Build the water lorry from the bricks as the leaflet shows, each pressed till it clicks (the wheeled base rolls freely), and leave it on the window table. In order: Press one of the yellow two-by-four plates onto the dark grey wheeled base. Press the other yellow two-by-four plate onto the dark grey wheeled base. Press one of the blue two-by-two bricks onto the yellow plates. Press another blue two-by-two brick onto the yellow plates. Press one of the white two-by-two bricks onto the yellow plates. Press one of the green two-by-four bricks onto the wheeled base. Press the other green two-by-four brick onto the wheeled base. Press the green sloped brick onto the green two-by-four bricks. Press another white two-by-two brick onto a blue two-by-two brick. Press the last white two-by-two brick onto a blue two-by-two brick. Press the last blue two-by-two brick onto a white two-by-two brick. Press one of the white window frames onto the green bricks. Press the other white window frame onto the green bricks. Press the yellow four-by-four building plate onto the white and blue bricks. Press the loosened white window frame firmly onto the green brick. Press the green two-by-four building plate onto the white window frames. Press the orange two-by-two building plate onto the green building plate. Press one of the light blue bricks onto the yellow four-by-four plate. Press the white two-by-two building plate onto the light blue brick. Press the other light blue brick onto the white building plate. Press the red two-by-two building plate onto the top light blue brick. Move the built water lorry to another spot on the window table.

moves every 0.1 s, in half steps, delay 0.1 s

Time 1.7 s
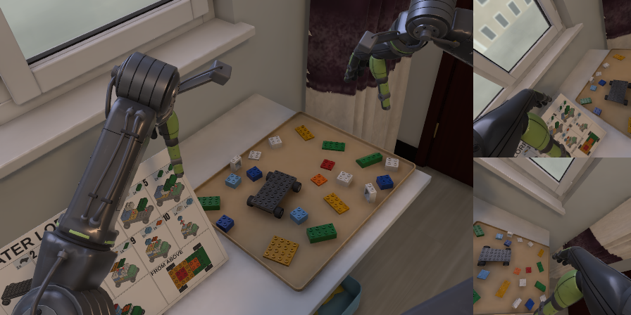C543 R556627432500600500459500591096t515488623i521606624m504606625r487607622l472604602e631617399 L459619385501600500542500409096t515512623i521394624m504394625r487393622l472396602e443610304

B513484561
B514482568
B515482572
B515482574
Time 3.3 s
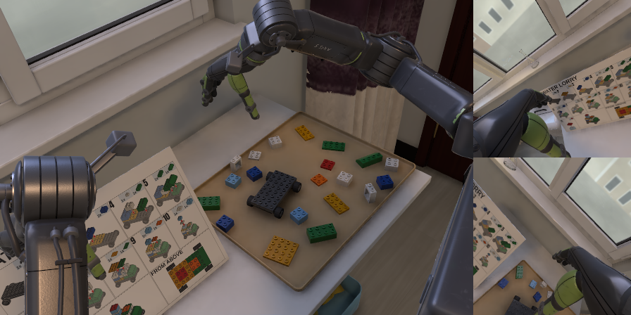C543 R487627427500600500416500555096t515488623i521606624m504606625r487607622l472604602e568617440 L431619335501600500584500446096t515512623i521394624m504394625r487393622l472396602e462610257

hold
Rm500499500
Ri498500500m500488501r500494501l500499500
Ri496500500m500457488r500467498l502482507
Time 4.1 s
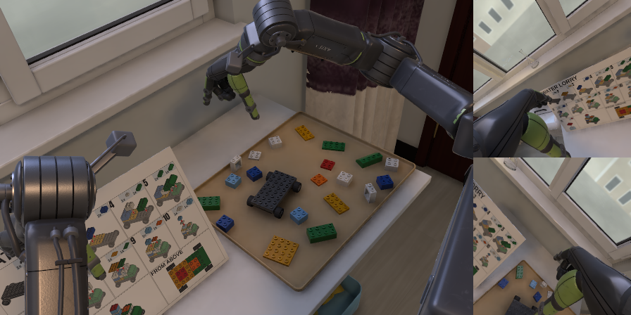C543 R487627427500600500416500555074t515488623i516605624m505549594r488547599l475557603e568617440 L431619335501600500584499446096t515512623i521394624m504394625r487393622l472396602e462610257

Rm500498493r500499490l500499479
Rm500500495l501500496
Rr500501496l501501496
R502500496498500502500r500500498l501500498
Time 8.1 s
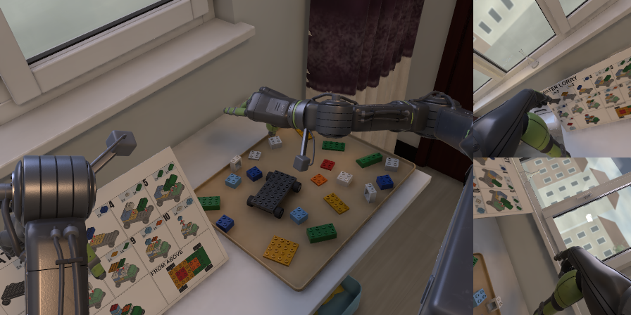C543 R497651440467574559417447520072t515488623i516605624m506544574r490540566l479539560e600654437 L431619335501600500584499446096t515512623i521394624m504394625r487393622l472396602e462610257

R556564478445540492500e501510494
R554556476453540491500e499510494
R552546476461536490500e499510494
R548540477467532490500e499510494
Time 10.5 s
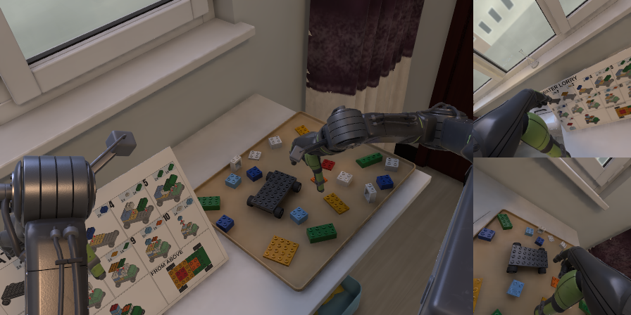C543 R527680427500600500453500588059t515496624i515596625m506544574r490540566l479539560e604660434 L431619335501600500584499446096t515512623i521394624m504394625r487393622l472396602e462610257

R528518501t500511491i500487486
R526518499t500512487i500492491
R526518499t501512496i501496502m500500499r500500499l500500499
R526520499t500500497i500499496m501500500r500500501l500499500
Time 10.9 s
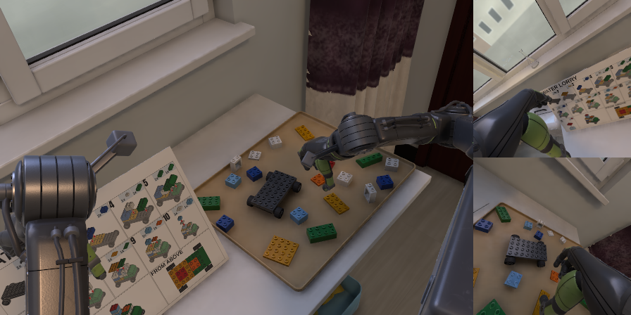C543 R533684427500600500453500588037t515510617i515581613m506544574r490540566l479539560e612658433 L431619335501600500584499446096t515512623i521394624m504394625r487393622l472396602e462610257

R526520499t500502496i500499499r500500501l501500500
R526518499t500510493i501490496m500500498r500501498l500500498
R526518499t500500496i500501498m500500501r500501500l501500500
R526518499t500502501i501496497m500500499r500500499l500500499
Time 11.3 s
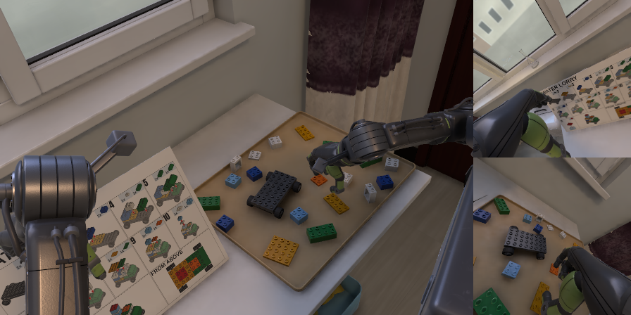C543 R538689427500600500453500588030t515516612i515578614m507544574r490540566l479539559e620656433 L431619335501600500584499446096t515512623i521394624m504394625r487393622l472396602e462610258

R526518499t501507500i502491495m500500498r500500498l500500498
R526518499t500498500i500502500m500500501r500500501l500500501
R524518497t500495498i499506500
R520514498m500500502r500500502l500500502
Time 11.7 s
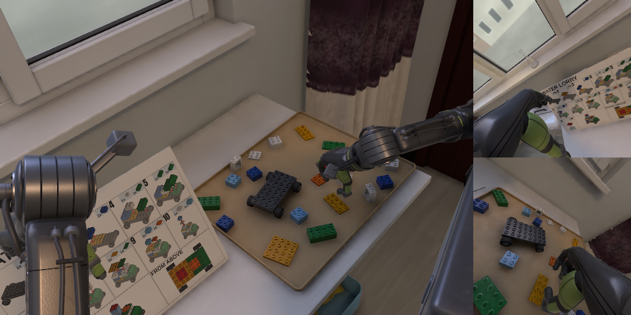C543 R543693427500600500452500588020t516522611i517570609m506544572r490540564l479539558e627652432 L431619335501600500584499446096t515512623i521394624m504394625r487393622l472396602e462610258

R512506499
hold
hold
hold
hold
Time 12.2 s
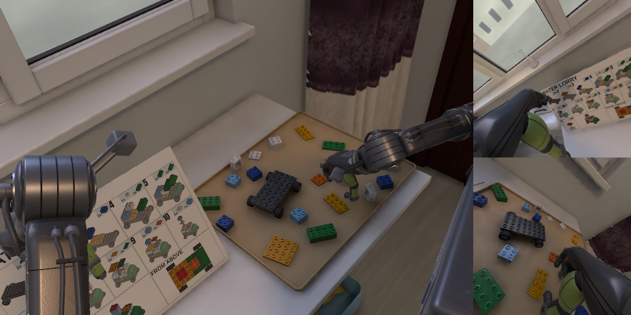C543 R546695427500600500452500588033t516514610i515580610m506544574r490540566l478539560e630650432 L431619335501600500584499446096t515512623i521394624m504394625r487393622l472396602e462610258

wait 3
R500512498
R498528496
R500542496500498500500
R500548498
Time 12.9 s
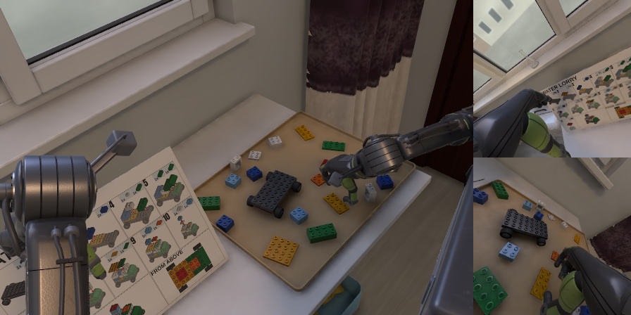C543 R545700426500600500452500588033t516514610i515580610m506544574r490540566l478539560e630651431 L431619335501600500584499446096t515512623i521394624m504394625r487393622l472396602e462610258

R502540498e501510494
R502528498
R502512498
Ri500501500
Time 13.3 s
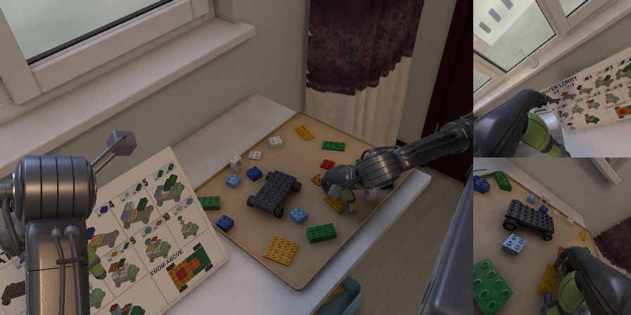C543 R545707426500600500452500588033t515514609i515579610m506544574r490540566l478539560e630654430 L431619335501600500584499446096t515512623i521394624m504394625r487393622l472396602e462610258

hold
Rt500499500
Rt501504497i501495498
hold
Rt501503499
R502500500t499501500i500499500
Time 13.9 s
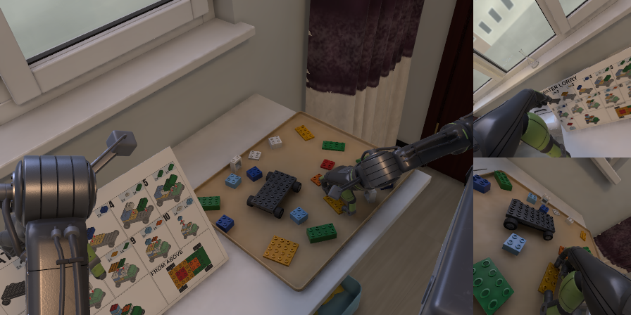C543 R545708426500600500452500588030t516516607i516578608m506544574r490540566l478539560e630654429 L431619335501600500584499446096t515512623i521394624m504394625r487393622l472396602e462610258

Rt499504500i500495499m500500498r500500498l501500498
Rt500505500i501495499m500500497r500500497
Rt500506499i501494498m500500497l501500497
Rt500507499i501493498m500500497r500500497
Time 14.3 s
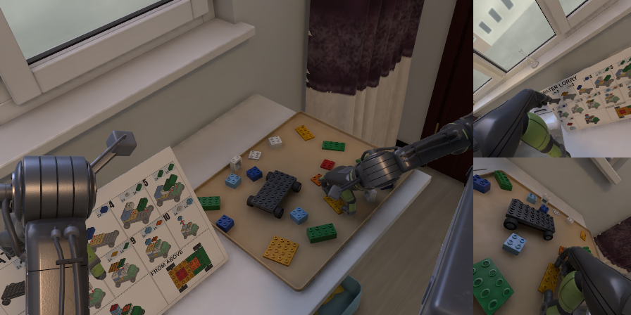C543 R545708426500600500452500588030t516516608i516578608m506544573r490540565l479539558e631654429 L431619335501600500584499446096t515512623i521394624m504394625r487393622l472396602e462610258

Rm500500497r500500497l500500497
R502492500t500508499i501492498m500500497
R500484500t500509499m500500497r500500497l500500498
R498474498t500510497i501491497m500500497r500500497l501501498
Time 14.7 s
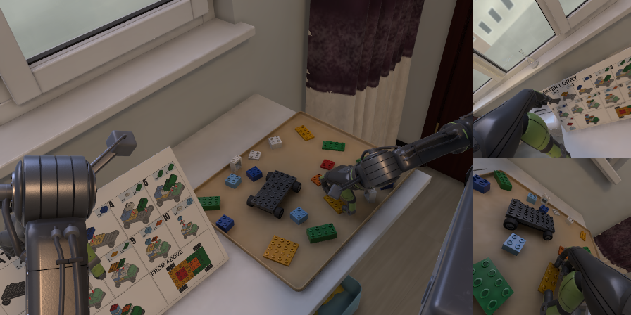C543 R546707426500600500452500588030t516516608i516578608m506544568r490540561l479539555e631654430 L431619335501600500584499446096t515512623i521394624m504394625r487393622l472396602e462610258

R492466499500496500500
R474464503500480500500m500500497r500501497l500501498
R458468505500462500500
R454478503500452500500
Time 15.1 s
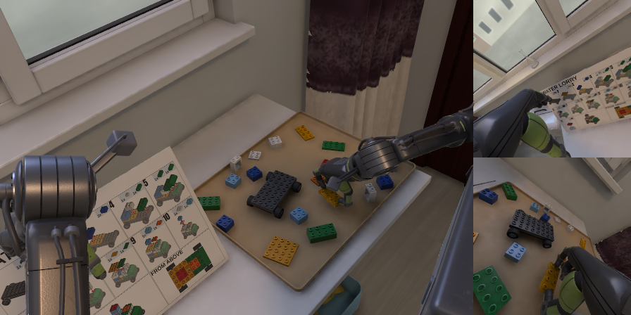C543 R541700427500600500443500582029t516517608i516579608m506544565r490541558l479540553e629652431 L431619335501600500584499446096t515512623i521394624m504394625r487393622l472396602e462610258

R456486503500446500500t500508498m500501498r499501499l500501499
R460488502500442502500
R462490504498442502500
R462494504498442502500r500502499l500501499
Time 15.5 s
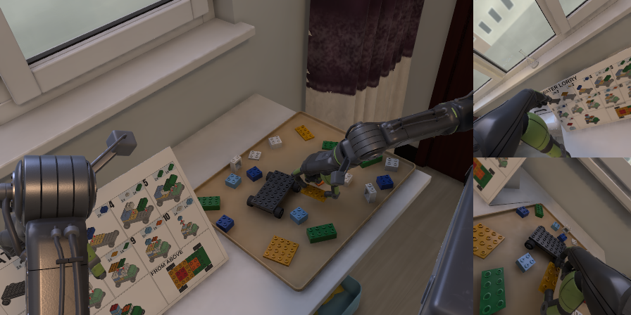C543 R532697428501600500414500551030t516517608i516578608m506545563r490542557l478541552e627648434 L431619335501600500584499446096t515512623i521394624m504394625r487393622l472396602e462610258

R462494502500440502500
R464494502500440502500
R466496502500440500500
R464496502500440500500
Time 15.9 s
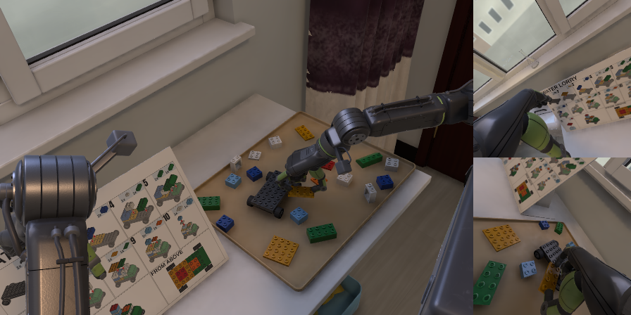C543 R523697429500600500400500509030t516517608i516578608m506545563r490543556l478542551e623646436 L431619335501600500584499446096t515512623i521394624m504394625r487393622l472396602e462610258

R464496502500440502500
R464496502500440502500
R464496502500440500500
R462496502500440500500
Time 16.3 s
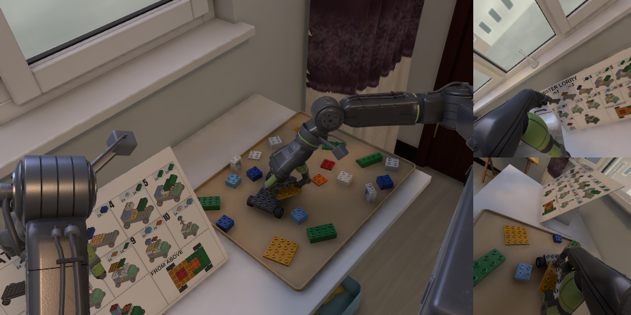C543 R515696430500600500407500464030t516517608i516578608m506545563r490543556l478542551e613649438 L431619335501600500584499446096t515512623i521394624m504394625r487393622l472396602e462610258

R462496502500442502500
R460496502500446502500
R462498502500452500500
R466498502500462500500
